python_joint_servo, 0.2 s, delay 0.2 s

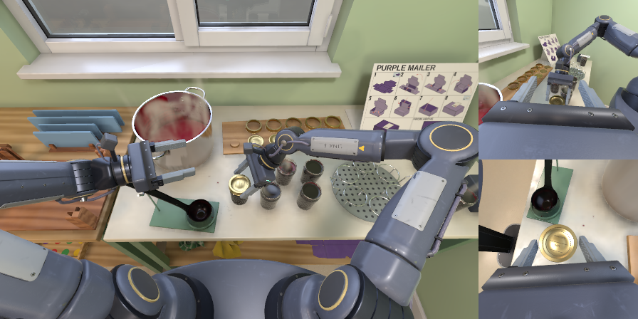R joints 31 62 54 107 136 -43 -59, 413 -6 106, -14 59 -79, 97 22 0, 80. L joints 40 13 15 131 70 67 33, 372 130 305, 36 -92 -15, -93 -36 0, 81. Torso joints 572. Base. Head 0 54. Camera 44 0 755, 58 0 -81, 0 -100 0
right.servo_j([0.536, 1.082, 0.938, 1.862, 2.370, -0.748, -1.030])
right.gripper.move(0.080)
left.servo_j([0.704, 0.221, 0.270, 2.291, 1.215, 1.166, 0.568])
left.gripper.move(0.081)
torso.move(0.572)
base.move(0.000, 0.000, 0.000)
head.move(-0.001, 0.951)

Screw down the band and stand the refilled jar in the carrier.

right.servo_j([0.524, 1.084, 0.932, 1.857, 2.361, -0.758, -1.035])
right.gripper.move(0.086)
left.servo_j([0.705, 0.219, 0.270, 2.292, 1.215, 1.167, 0.568])
head.move(0.002, 0.950)
